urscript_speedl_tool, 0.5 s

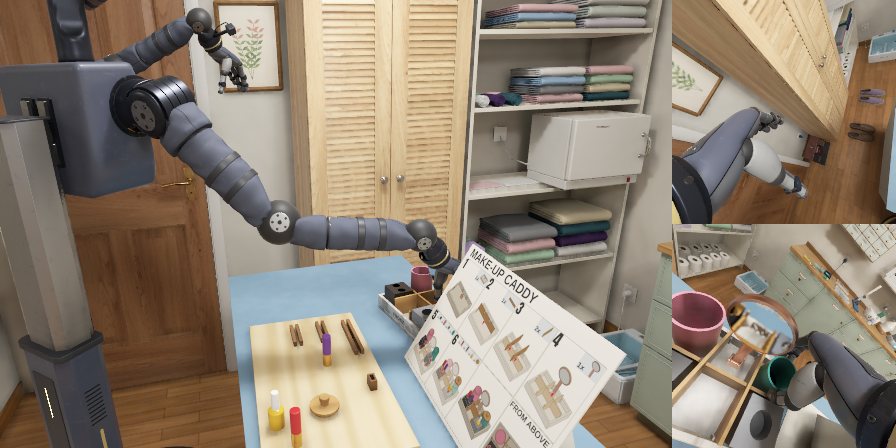R 272 546 1021, 2 100 2, 93 -3 38, 51, tips 15 14 125, 23 79 126, 6 80 125, -10 43 56, -22 42 51. L -331 55 1554, 0 100 0, -49 0 -87, 96, tips 15 12 123, 21 -106 124, 4 -106 125, -13 -107 122, -28 -104 102. Base. Camera 632, -1 32 95, 100 3 0

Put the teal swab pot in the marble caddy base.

speedl(in_tool([0.000, 0.000, 0.000, 0.00, 0.00, 0.00]), a=5) # right
rq_move(102) # right
set_thumb([-0.002, -0.033, 0.003]) # right
set_index([0.003, 0.020, 0.001]) # right
set_middle([-0.001, 0.020, 0.003]) # right
set_ring([0.000, 0.000, 0.000]) # right
set_little([0.000, 0.000, 0.000]) # right
speedl(in_tool([0.000, 0.000, 0.000, 0.00, 0.00, 0.00]), a=5) # left
rq_move(0) # left
set_thumb([0.000, 0.000, 0.000]) # left
set_index([0.000, 0.000, 0.000]) # left
set_middle([0.000, 0.000, 0.000]) # left
set_ring([0.000, 0.000, 0.000]) # left
set_little([0.000, 0.000, 0.000]) # left
set_base([0.000, 0.000, 0.000])
